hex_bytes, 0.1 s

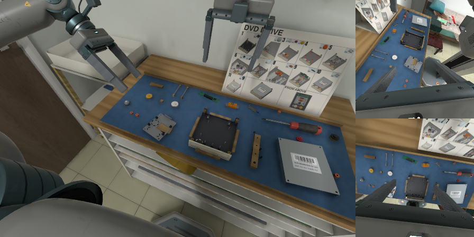R 154 258 443, 0 100 0, 92 0 -39, 128. L -153 306 418, 62 73 -29, -7 -31 -95, 128. Camera 511, 0 77 64, 100 0 0

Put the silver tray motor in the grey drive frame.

8008008008008008000007957AE7F984A71C85F000
